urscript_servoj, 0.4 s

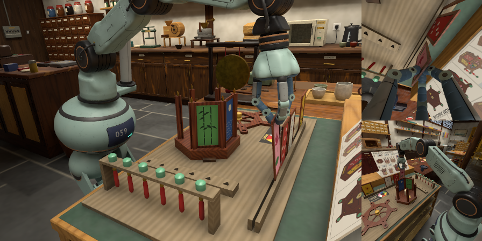R joints 7 49 46 -2 69 -9, 682 -99 1002, 13 -7 -99, 99 5 13, 1, tips 0 -11 146, 6 4 146, -5 4 146. Torso joints 272. Base. Camera 802 -658 1212, -53 77 -36, 84 54 -6
servoj([0.1255, 0.8503, 0.8062, -0.0364, 1.2032, -0.1555])
rq_move(254)
set_thumb([0.000, -0.011, 0.146])
set_index([0.006, 0.004, 0.146])
set_middle([-0.005, 0.004, 0.146])
set_torso([0.272])
set_base([0.000, 0.000, 0.0000])

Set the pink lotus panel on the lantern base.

servoj([0.0706, 0.6670, 0.9383, -0.0375, 1.2961, -0.3152])
rq_move(255)
set_thumb([0.000, 0.000, 0.141])
set_index([-0.006, -0.004, 0.138])
set_middle([0.006, -0.004, 0.138])
